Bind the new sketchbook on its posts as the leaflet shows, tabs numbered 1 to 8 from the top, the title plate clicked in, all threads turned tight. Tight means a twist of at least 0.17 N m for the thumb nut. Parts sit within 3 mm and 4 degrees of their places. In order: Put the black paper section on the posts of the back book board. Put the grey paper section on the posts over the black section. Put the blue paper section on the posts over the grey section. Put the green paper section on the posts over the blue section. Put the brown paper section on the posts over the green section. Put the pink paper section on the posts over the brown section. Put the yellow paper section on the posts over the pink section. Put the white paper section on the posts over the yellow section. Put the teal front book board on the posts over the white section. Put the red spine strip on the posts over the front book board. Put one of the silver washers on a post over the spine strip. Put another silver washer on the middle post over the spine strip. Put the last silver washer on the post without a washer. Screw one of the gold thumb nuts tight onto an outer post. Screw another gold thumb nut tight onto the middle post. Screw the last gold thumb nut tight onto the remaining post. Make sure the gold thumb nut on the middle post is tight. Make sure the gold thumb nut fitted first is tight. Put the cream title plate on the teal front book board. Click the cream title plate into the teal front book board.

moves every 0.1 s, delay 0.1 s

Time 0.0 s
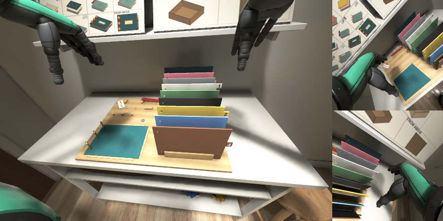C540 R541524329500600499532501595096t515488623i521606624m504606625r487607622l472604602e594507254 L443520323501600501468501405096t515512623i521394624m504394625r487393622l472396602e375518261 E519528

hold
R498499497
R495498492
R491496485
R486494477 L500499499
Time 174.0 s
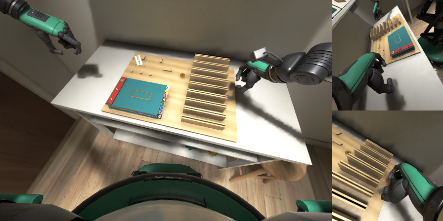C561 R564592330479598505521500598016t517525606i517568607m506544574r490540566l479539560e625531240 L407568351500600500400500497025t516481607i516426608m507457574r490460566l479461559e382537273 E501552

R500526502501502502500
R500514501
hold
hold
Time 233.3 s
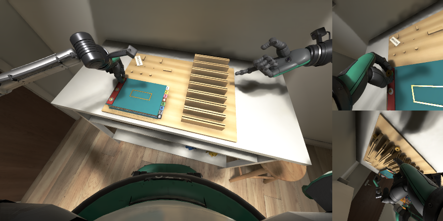C561 R569561341406474520474597504056t517521606i527643597m506540564r490538559l479538554e618556245 L447592346500600500500500400017t516470624i524439625m506438626r490460560l479461554e380544266 E501552

L500501499500548499500r500499498l500499498
L500501499500547499500t500488497
L500501499500547499500l500499499e501497504
L500501500500547499500r499499499l500499499
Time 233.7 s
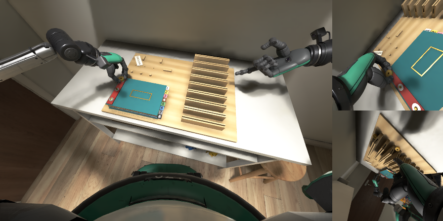C561 R569561341406474521474597504056t517521606i527643597m506540564r490538559l479538554e618556245 L447592346500600500436500423016t516470624i524440625m507438625r491459557l479460552e378541264 E501552

L499501500499548499500
L499501501499549499500
L500501501500549500500t499488496r500498499
L500500501500549500500
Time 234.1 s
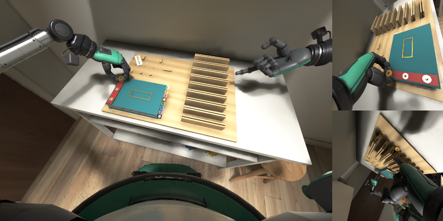C561 R569560341406474521474597504056t517521606i527643597m506540564r490538559l479538554e618556245 L447592346501600500402501481016t516470624i524440625m507438625r490459556l478459551e385545274 E501552

L500501501499549500500e532502536
L500500501499547500500
L500500501499540500500
L500500501500529501500
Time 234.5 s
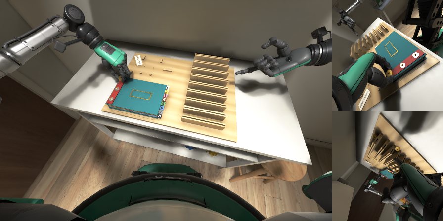C561 R569560341406474521474597504056t517521606i527643597m506540564r490538559l479538554e618556245 L447592346501600499412501547016t516470624i524440625m507438625r490457556l478459551e397545287 E501552

L500500501500515501500
hold
hold
L500500501500498501500t498490497i499505498m499505498
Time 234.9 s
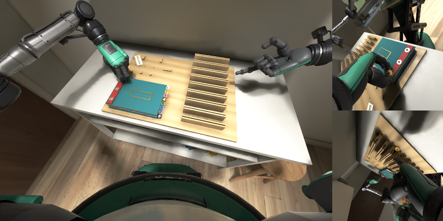C561 R569560341406474521474597504056t517521606i527643597m506540564r490538559l479538554e618556245 L447592346501600499423501564016t516470624i524440625m507438625r490457556l478459551e400545289 E501552

L500500501500495501500t499496499i500502499m500502499
L500500501500486501500t500501500i500499500m501500500
L500500500500476501500m500499500
L500500500500462500500t500502500i500498500m500499500e472500475
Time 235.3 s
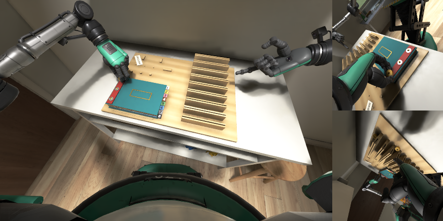C561 R569560341406474520474597504056t517521606i527643597m506540564r490538559l479538554e618556245 L447592346500600499415500552019t516471624i524438625m507437626r490457556l478459551e396546286 E501552

L500501499500450500500t500502500i500498500m500498500
L500500499500444500500t500503500i500497500m500497500
L500499499500444500500
L500499499501447500500i500496500m500497500r500501502l500501501
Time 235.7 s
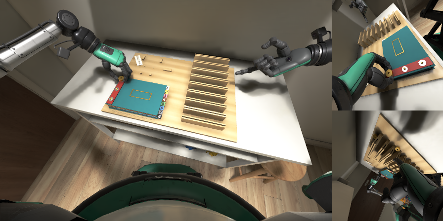C561 R569560341406474520474597504056t517521606i527643597m506540564r490538559l479538554e619556245 L447592346500600499401500484025t516474624i524435625m507434626r490457556l478459551e383544271 E501552

L501500499501451500500t499500500r500503503l500502505e481487474
L501500499501453499500r500502506
L500499499501454500500m499500500r500501504
L500500499500454500500l501500502
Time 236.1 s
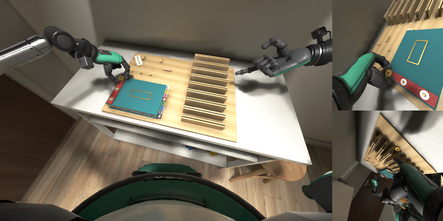C561 R569560341406474520474597504056t517521606i527643597m506540564r490538559l479538554e618556245 L447592346501600500436500423028t515475624i524432625m507432626r490460561l478461555e377540263 E501552

L501499501500451500500r500500502l501500502
L500499501501448500500
L500499501501445500500r500500502l500500502
L500499501500445500500r500500502l500500502
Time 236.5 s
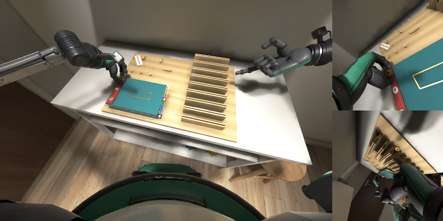C561 R569560341406474521474597504056t517521606i527643597m506540564r490538559l479538554e618556245 L447592346501600501502501400028t515475624i524432625m506432626r490460563l479461557e381545268 E501552

L500499501500453501500r500500502
L500500500500465502500r500500502
L499500499499480501500
L499500499
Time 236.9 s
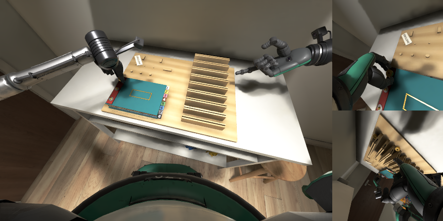C561 R569560341406474521474597503056t517521606i527643597m506540564r490538559l479538554e618556244 L447592346501600502558501419028t515475624i524432625m506432626r490460566l478461559e390550278 E501552

hold
hold
L500500500500500501500t500498501i500503500m500503500
Lt500496501i500505500m500505500
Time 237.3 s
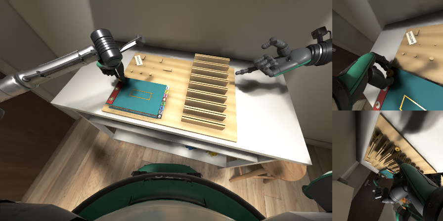C561 R569560341406474521474597504056t517521606i527643597m506540564r490538559l479538554e618556245 L447592346501600501560500420028t515475624i524432625m506432626r490460566l478461559e391550278 E501552

Lt500496500m500505500
Lt500494500i500505500m500506500
Lt500494500i500505500m500506500
Lt500497499i499501499m500502499
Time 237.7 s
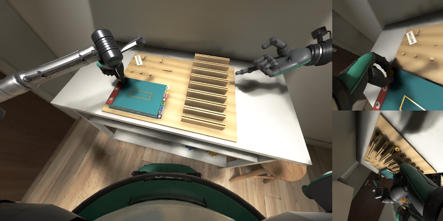C561 R569560341406474520474597504056t517521606i527643597m506540564r490538559l479538554e618556245 L447592346500600501561501420018t515471625i525437626m506438627r490460566l478461559e391550278 E501552

Lt501493497i499503498m500503497r500500499l500500499
Lt501488496i499505498m500505497r500500497l501500497
L500499500500502500500t501487496i499506498m500506497
L500499500500511500500r500500497l501499497
L500499499500523500500r500500497
